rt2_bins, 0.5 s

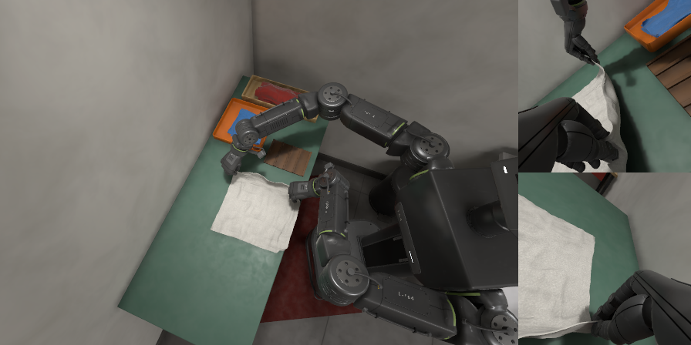R 595 -307 865, -5 -5 -100, 76 64 -7, 0, tips 11 32 105, 17 41 105, 4 41 106, -10 39 103, -23 40 92. L 370 -209 867, 0 -2 -100, -98 19 0, 0, tips 14 -35 106, 19 -43 106, 5 -39 105, -10 -38 102, -24 -40 92. Base. Camera 521 89 1783, -2 -39 -92, -100 6 -1

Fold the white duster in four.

0 139 153 147 131 125 126 255 128 128 128 128 128 128 128 128 128 128 128 128 128 128 128 137 153 147 122 129 149 255 128 128 128 128 128 128 128 128 128 128 128 128 128 128 128 128 128 128
